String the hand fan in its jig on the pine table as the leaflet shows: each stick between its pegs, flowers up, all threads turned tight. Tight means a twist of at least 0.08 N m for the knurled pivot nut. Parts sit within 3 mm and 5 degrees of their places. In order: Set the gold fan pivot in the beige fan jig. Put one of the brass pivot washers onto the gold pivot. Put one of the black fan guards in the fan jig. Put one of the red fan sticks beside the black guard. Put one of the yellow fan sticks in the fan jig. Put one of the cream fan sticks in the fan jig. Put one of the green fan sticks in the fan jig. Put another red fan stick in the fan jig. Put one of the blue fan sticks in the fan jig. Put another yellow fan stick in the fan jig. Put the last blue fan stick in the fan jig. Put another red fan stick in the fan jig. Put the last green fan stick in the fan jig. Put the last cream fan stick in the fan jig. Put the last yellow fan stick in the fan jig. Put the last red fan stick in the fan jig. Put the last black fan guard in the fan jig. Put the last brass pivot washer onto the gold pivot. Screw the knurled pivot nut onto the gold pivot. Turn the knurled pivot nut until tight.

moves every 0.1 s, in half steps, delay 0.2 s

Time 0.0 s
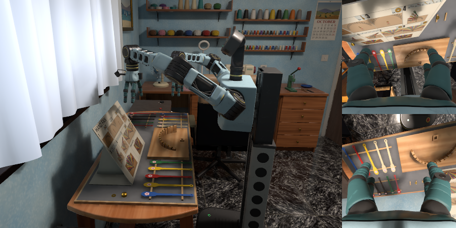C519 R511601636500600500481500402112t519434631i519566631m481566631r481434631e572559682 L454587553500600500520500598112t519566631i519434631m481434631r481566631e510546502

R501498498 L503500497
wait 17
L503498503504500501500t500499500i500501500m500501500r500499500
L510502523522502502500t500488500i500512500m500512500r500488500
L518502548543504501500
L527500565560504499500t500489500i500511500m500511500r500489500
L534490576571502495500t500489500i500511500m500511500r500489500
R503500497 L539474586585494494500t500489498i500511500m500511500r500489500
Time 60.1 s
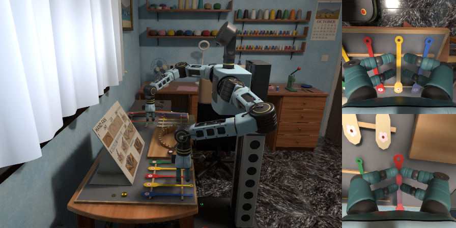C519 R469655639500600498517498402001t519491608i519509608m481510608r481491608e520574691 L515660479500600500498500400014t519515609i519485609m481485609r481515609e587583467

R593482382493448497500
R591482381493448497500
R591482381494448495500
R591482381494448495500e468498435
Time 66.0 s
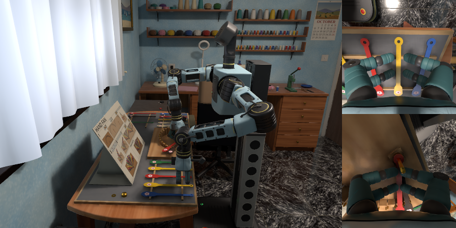C519 R514661579512599493584486447001t519491608i519509608m481510608r481491608e508581655 L515663479500600500498500400014t519515609i519485609m481485609r481515609e586582466

L502512501
L503514503
L503514503
L502514501
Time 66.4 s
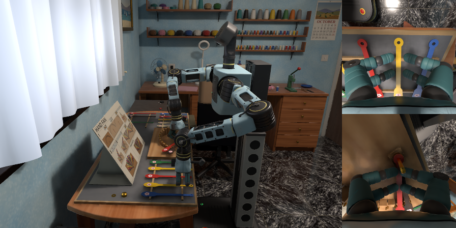C519 R514661579512599492584486447001t519491608i519509608m481510608r481491608e508581655 L515665479500600500498500400014t519515609i519485609m481485609r481515609e584580466

L502512501e490490497
L502512501e487490497
L500512503
L502512501
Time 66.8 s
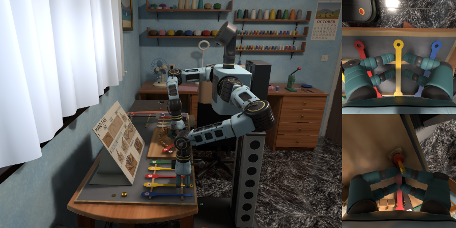C519 R514661579512599493584486447001t519491608i519509608m481510608r481491608e508581655 L515668479500600500498500400014t519515609i519485609m481485609r481515609e583580466

L500512503
L502512501
L503512503
Rt500501500i500496498m500495496r500505495 L503510503
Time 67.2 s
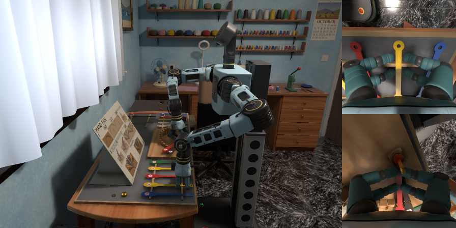C519 R514661579512599493584486447001t519491608i519509608m481510608r481491608e508581655 L515670479500600500498500400014t519515609i519485609m481485609r481515609e581579465

L502498501
hold
hold
hold
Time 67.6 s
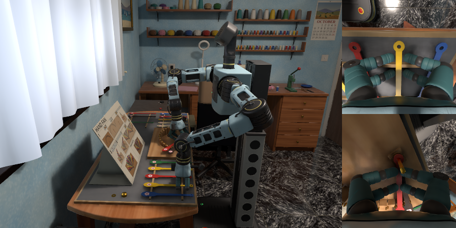C519 R514661579512599493584486447001t519491608i519509608m481510608r481491608e508581655 L515670479500600500498500400014t519515609i519485609m481485609r481515609e581579465

hold
hold
L503494503
L503490503
hold
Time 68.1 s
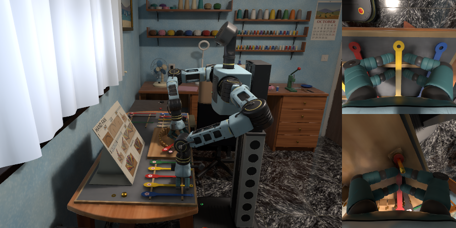C519 R514661579512599493584486447001t519491608i519509608m481510608r481491608e508581655 L515670479500600500498500400014t519515609i519485609m481485609r481515609e581579465

hold
L502496501
hold
hold
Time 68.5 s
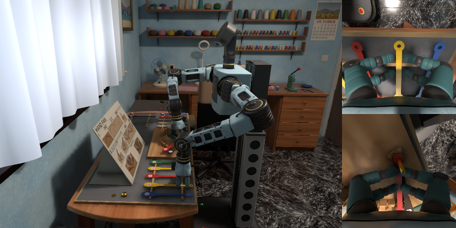C519 R514661579512599493584486447001t519491608i519509608m481510608r481491608e508581655 L515669479500600500498500400014t519515609i519485609m481485609r481515609e582579465

Ri500498498m500497498r500502498 Lt500495500i500505500m500505500r500495500
Rt500499500i500499500m500501500r500500499
Rt500498500i500502500m500502500r500498500 Lt500495500i500505500m500505500r500495500
Rt500495500i500505500m500505500r500495500 Lt500495500i500505500
Rt500495500i500506500m500504500r500495501 Lt500499499i500502499m500502499r500498499
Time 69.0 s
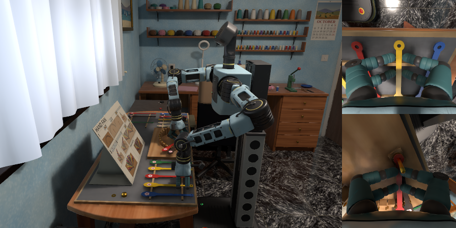C519 R514661579512599493584486447001t519491608i519509609m481510608r481491607e508581655 L515669479500600500498500400007t519511609i519488609m481488609r481512609e582579465

Rr500496501 Lt500498498i500503497m500504497r500496497
Rt500498501m500502501
Rr500498501
Rt500499501 Lt500499499m500502499r500498499
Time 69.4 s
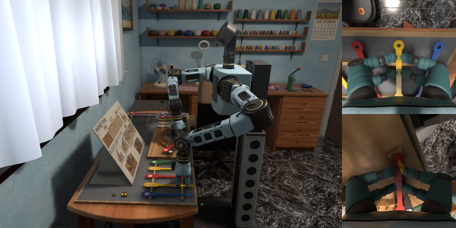C519 R514661579512599492584486447012t519486608i519514609m481514608r481487608e508581655 L515669479500600500498500400004t519510609i519490609m481489609r481510609e582579465

Lt500498500i500502500m500502500r500498500
Lt500499500
hold
Lm500502499r500498499
Lt500499499i500502499r500497498
Lt500498499i500503499m500503498
R502488501 L502492504t500497499i500504499m500504498r500495498
R502468501 L503472513i500504498m500505497
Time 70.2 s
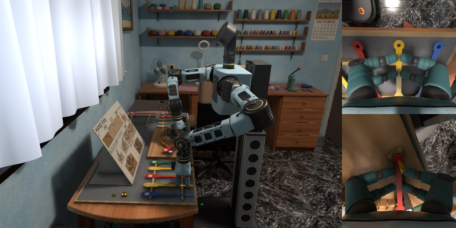C519 R514661579512599492584486447013t519485609i519515609m481515609r481485609e508581655 L515668479500600500498500400001t519509608i519491607m481491608r481509608e582579466

R502440507 L503454538500496500500
R503412515 L501444575497488500500
R505402538500508500500 L501448609496478499500m500505497r500496497
R506408566502522501500e512442571 L500458634494470501500
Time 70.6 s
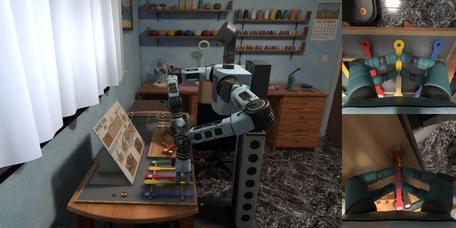C519 R514653579512599492584486447013t519485609i519515609m481515609r481485609e508578657 L515663484500600500500500400001t519508609i519491608m481491608r481509609e583579466

R508430594502534501500 L501468645494464501500
R509456616504544501500 L500472652494460501500
R510478627504548501500 L500474652494458498500e368486507
R511492633504548501500 L502476653495456496500e346480519
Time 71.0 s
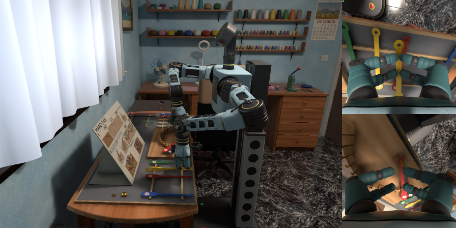C519 R514642589510599491577487438013t519485609i519515609m481515609r481485609e509571666 L514658502500600496515496401001t519508609i519491608m481491608r481509609e577579465

R513498634503548500500 L502476653495456496500e333478537
R514500635503548500500 L502476653497456497500e328478556
R514500635504548501500 L500476652494458498500e328480579
R514500635504548501500 L500476652495458496500e338484595
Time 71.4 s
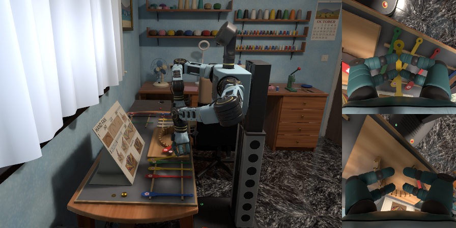C519 R515640612506599490556488418013t519485609i519515609m481515609r481485609e520567691 L514654529503600493540492409001t519508609i519491608m481491608r481509609e548576469

R515502633506548499500 L502476653495458496500e350488612
R514504632506550499500 L502476653497456497500e367492626
R513516627506550499500 L502478651497458497500
R511538620506550499500 L502480646498460496500
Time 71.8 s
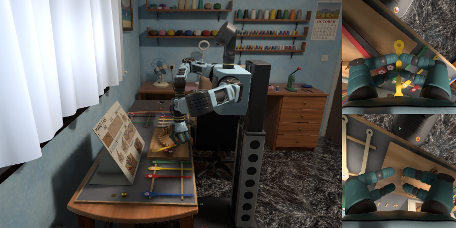C519 R517640632503599490533490406013t519485609i519515609m481515609r481485609e538569709 L514650552506599490560488421001t519508609i519491608m481491608r481509609e524573486

R512564600506548499500 L502490628500468497500
R510586570506544499500 L501502601
R507592542506536499500 L500510567501490498500
R505582519
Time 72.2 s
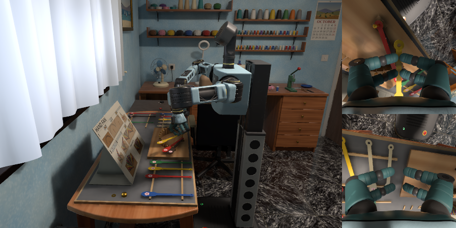C519 R518646648501600491511491401013t519485609i519515609m481515609r481485609e553573716 L514648571510599489572486433001t519508609i519491608m481491608r481509609e512574501

R505560507 L501504514503498500500
R504534501
L503500500
hold
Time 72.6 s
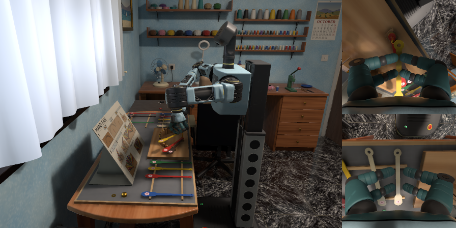C519 R518659652500600493498493400013t519485609i519515609m481515609r481485609e555576717 L514649577511599490574485435001t519508609i519491608m481491608r481509609e509576509

hold
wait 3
R500498497 L501500496
hold
hold
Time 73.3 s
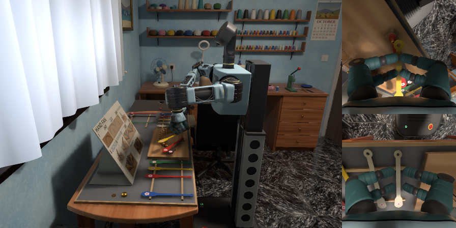C519 R519660652500600493498493400013t519485609i519515609m481515609r481485609e555577717 L514649577510599491574486435001t519508609i519491608m481491608r481509609e509576509

hold
R503500497 Li500504498r500495496
hold
hold
hold
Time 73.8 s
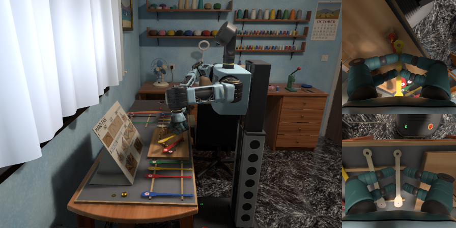C519 R518660651500600493498493400013t519485609i519515609m481515609r481485609e554577717 L514649577510599491574486435001t519508609i519491608m481491608r481509609e509576508

hold
hold
hold
hold
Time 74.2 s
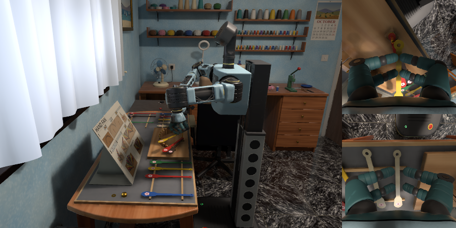C519 R518660651500600493498493400013t519485609i519515609m481515609r481485609e554577717 L514649577510599491574486435001t519508609i519491609m481491609r481509608e509576508

hold
L502500501
L499502504
L498502506
L497502507
L497500507
L497500507
L498502506
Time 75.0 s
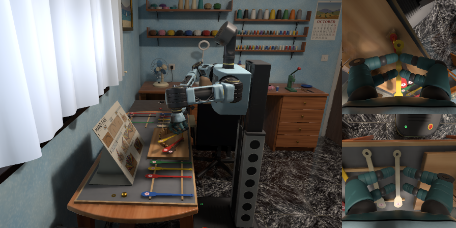C519 R518660651500600493498493400013t519485609i519515609m481515609r481485609e554577717 L513650578510599490574486435001t519508609i519491609m481491609r481509608e509576509

L500506503
L502508501
L500510500
L500510500
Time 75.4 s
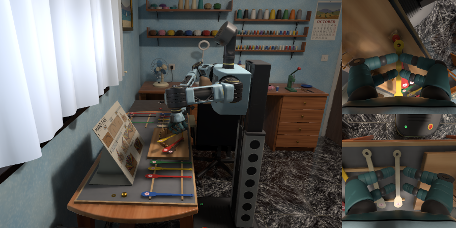C519 R518660651500600493498493400013t519485609i519515609m481515609r481485609e554577717 L512650579510599490574486435001t519508609i519491609m481491609r481509608e508576510

L500510500
L501508498
L503508497
L503510497
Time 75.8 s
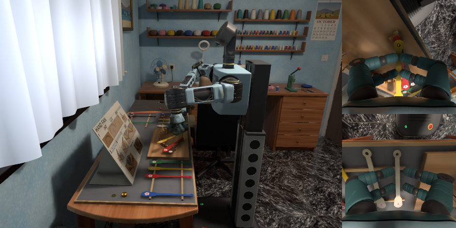C519 R518660651500600493498493400013t519485609i519515609m481515609r481485609e554577717 L512652580510599491574486435001t519508609i519491609m481491609r481509608e508577511

L503512497
L503512497
L503512500
L503512500e498498506
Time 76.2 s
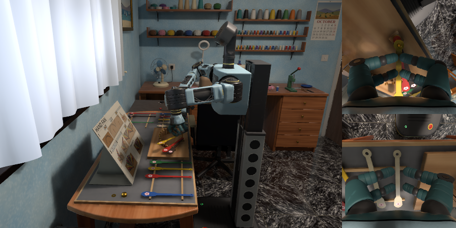C519 R518660651500600493498493400013t519485609i519515609m481515609r481485609e554577717 L512653579510599491574486435001t519508609i519491609m481491609r481509608e508578511

L501512498e498500509
L501512498
L501512498
L501512498
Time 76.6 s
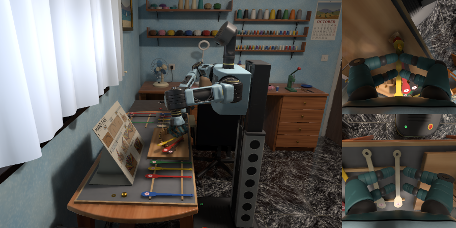C519 R518660651500600493498493400013t519485609i519515609m481515609r481485609e554577717 L512656579510599490574486435001t519508609i519491609m481491609r481509608e508578512

L501512498
L501512498
L504514498
L504514498
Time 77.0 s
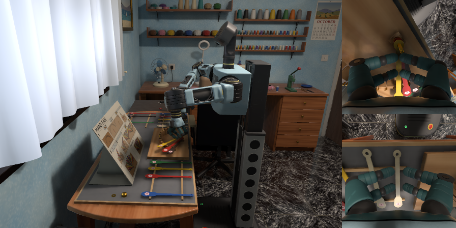C519 R518660651500600493498493400013t519485609i519515609m481515609r481485609e554577717 L512658579510599490574486435001t519508609i519491609m481491609r481509608e508579512

L501512498
L501508498
hold
hold
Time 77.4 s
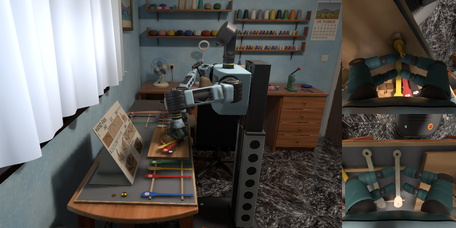C519 R518660651500600493498493400013t519485609i519515609m481515609r481485609e554577717 L513660579510599490574486435001t519508609i519491609m481491609r481509608e508580512

hold
hold
L501502498
R501502498
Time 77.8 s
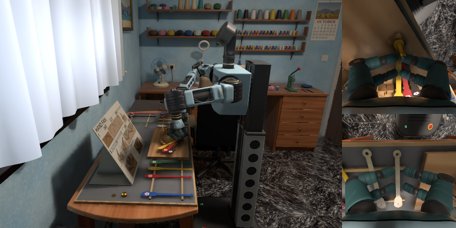C519 R519660651500600493498493400013t519485609i519515609m481515609r481485609e554577717 L512660579510599491574486435001t519508609i519491609m481491609r481509609e508581512

R503514500500502500500
R503528500
R503538500
R500538500
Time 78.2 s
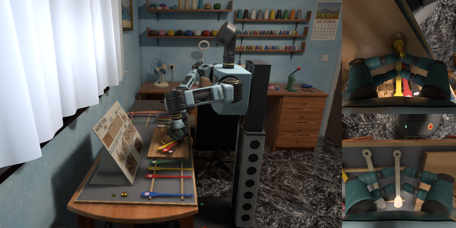C519 R519661651500600493498493400013t519485609i519515609m481515609r481485609e554577716 L512660579510599491574486435001t519508609i519491608m481491609r481509609e508581512

R501534498
R501526498
hold
hold
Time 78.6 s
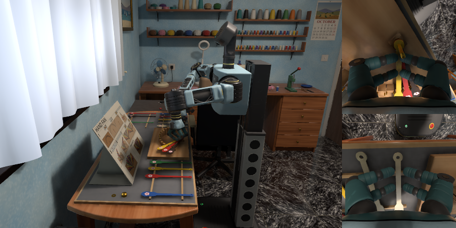C519 R518667652500600493497493400013t519485609i519515609m481515609r481485609e551579715 L512660579510599491574486435001t519508609i519491608m481491608r481509609e508581512

R503502500
hold
hold
hold
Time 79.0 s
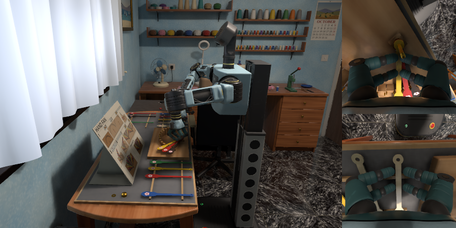C519 R519669652500600493497493400013t519485609i519515609m481515609r481485609e551580715 L512660579510599491574486435001t519508609i519491608m481491608r481509609e508581512

Rt500502500i500498500m500498500r500502500 Li500503498m500504498r500496497
Rt500505500i500496500m500495500r500505500 Lt500499499i500501499m500502499r500498499
Rt500505500 Lt500501500i500499500m500499500r500501500
R501498498t500505500i500496501m500495501r500505501 Lt500503500i500497500m500497500r500503500
Rt500501500m500501500r500499500 Lt500505500i500495500m500495500r500505500
Rt500501498i500498498m500498498r500502498 Lt500505500i500495500m500495500r500505500
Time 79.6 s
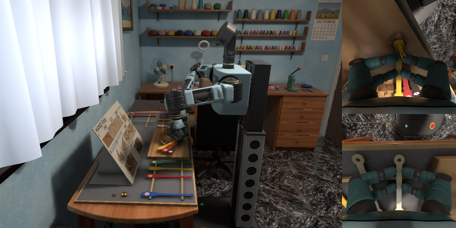C519 R519669652500600493497493400006t519489609i519512609m481512609r481488609e551580715 L512660579510599491574486435002t519509609i519491608m481491608r481509609e508581512

Rt500502497i500497496m500496496r500504496 Lt500504500
Ri500497497 Li500498500
Rt500502499m500496498r500504498 Li500499501m500499501r500501500
R501500498 Li500499501
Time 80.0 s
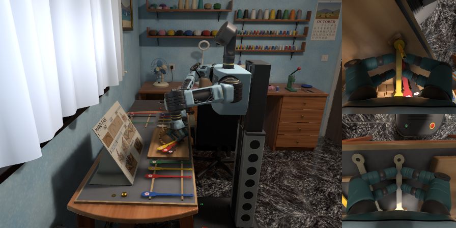C519 R519669652500600493497493400003t519490608i519510607m481510608r481490608e551579715 L512660579510599491574486435012t519514609i519486608m481486608r481514609e508581512

Rr500502500
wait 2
R501480498 L503478497
R501458496 L503458490
R500426484499494502500i500498499 L505444465500502500500
R498406468497486500500t500501500m500497498r500503498e496470502 L508442439502504501500
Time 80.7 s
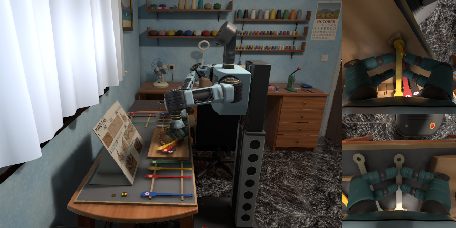C519 R518667652500600493497493400001t519491608i519509607m481509608r481491608e551579715 L512659579510599491574486435014t519515609i519485609m481485609r481515609e508581512

R496408435497476500500t500502500i500497499m500496498r500504498 L509460422503516503500
R492422406497468500500 L507480418506528505500
R490448382497462497500t500502499i500497498 L509498419508538506500
R488470369497460497500r500504497 L506506423509544508500
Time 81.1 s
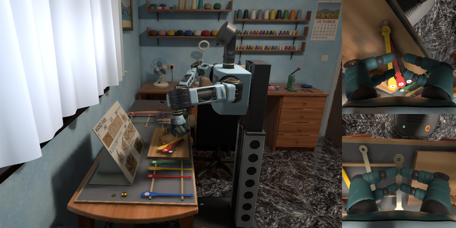C519 R518654646500600492505492400001t519491608i519509608m481509608r481491608e552576716 L513651571509599492572488431014t519515609i519485609m481485609r481515609e511576504

R488482362496458499500e369486399 L509510425511546509500e561494418
R489488357496458499500e377490388 L509512425511546509500e570494420
R491490356493458499500e392494376 L511512426512546507500e578498419
R491490356493460499500 L509512425512546507500e589500422
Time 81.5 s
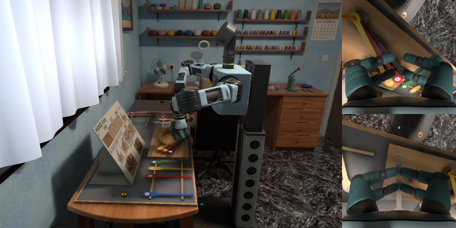C519 R515649623503600491529491405001t519491609i519509608m481509608r481491608e527572700 L514652557502600497551496414014t519515609i519485609m481485609r481515609e522574487

R489490357493460499500 L509512425512546504500
R488492359494460498500 L509512425512546504500
R487494363494462498500 L510512428513546503500
R490498373496466499500 L510514428513544503500
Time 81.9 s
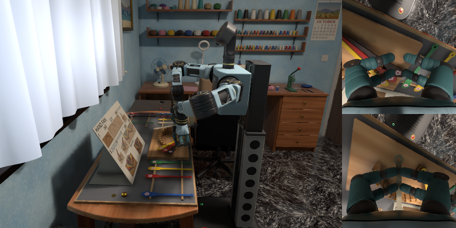C519 R513647601506599490549488413001t519491609i519509608m481509608r481491608e514572680 L515654546499600504528504404014t519515609i519485609m481485609r481515609e537575475

R492506398494476501500 L510516428513544503500
R495514429 L508518429512540502500
R497514459 L506520438509530502500
L506522451
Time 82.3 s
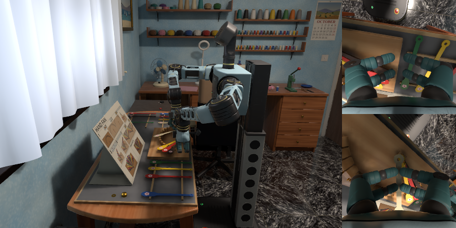C519 R512648583509599490561486422001t519491609i519509608m481509608r481491608e508575663 L516657534500599512505512401014t519515609i519485609m481485609r481515609e555577467

L505518468
hold
L502504494
hold
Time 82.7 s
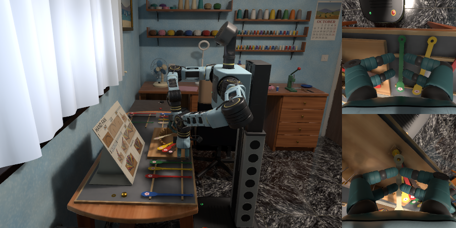C519 R511649581509599489562486423001t519491609i519509608m481509608r481491608e508576661 L517660528500599514497514401014t519515609i519485609m481485609r481515609e563578466

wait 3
Ri500497498r500505496
R502500504 L502498504
R502500507 L501498506
hold
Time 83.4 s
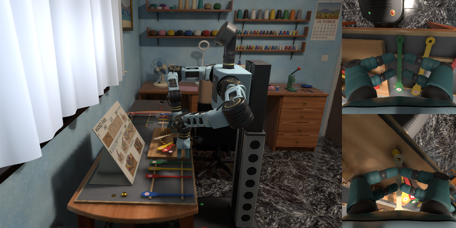C519 R511649581509599489562486423001t519491609i519509608m481509608r481491608e508576661 L517660527500599514497514401014t519515609i519485609m481485609r481515609e563578466

L502498504
hold
hold
hold
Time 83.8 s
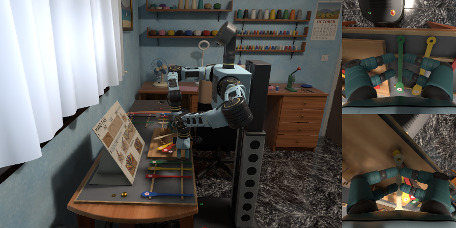C519 R511649581509599489562486423001t519491609i519509608m481509608r481491608e508576662 L517660528500599514497514401014t519515609i519485609m481485609r481515609e562578466

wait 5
R501500498
R500502497
R500506497
R501508498
R502508501
R500508503
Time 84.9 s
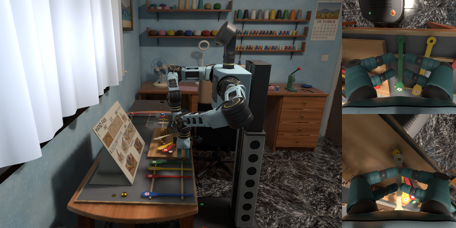C519 R511650581509599489562486423001t519491609i519509608m481509608r481491608e508577661 L517660528500599514497514401014t519515609i519485609m481485609r481515609e563578466

R500510503
R500510503
R502510501
R503508503
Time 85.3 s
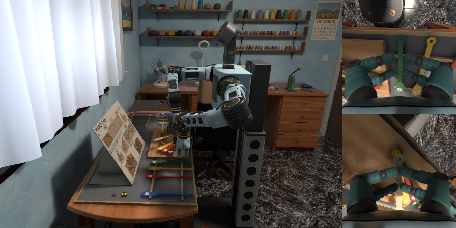C519 R511651581509599489562486423001t519491609i519509608m481509608r481491608e508577661 L517660528500599514497514401014t519515609i519485609m481485609r481515609e563578466

R503510503
R504512501
R503512500e499502492
R503512500e499500492
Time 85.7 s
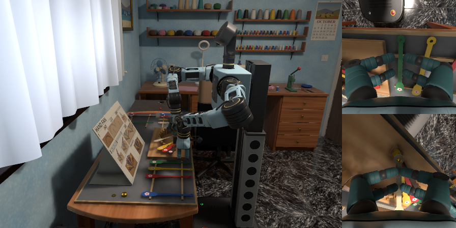C519 R511653581509599489562486423001t519491609i519509608m481509608r481491608e508579661 L517660528500599514497514401014t519515609i519485609m481485609r481515609e563578466

R502512501m500497498r500505495
R502514501
R502514501
R502514501
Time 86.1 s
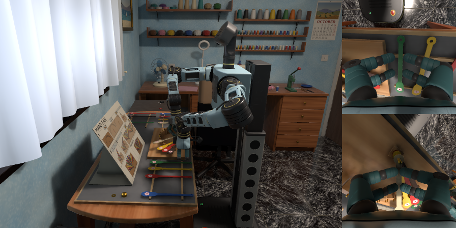C519 R511655581509599489562486423001t519491608i519509608m481509608r481491608e508578660 L517660528500599514497514401014t519515609i519485609m481485609r481515609e563578466

R502512501
R502514501
R502514501
R503514503
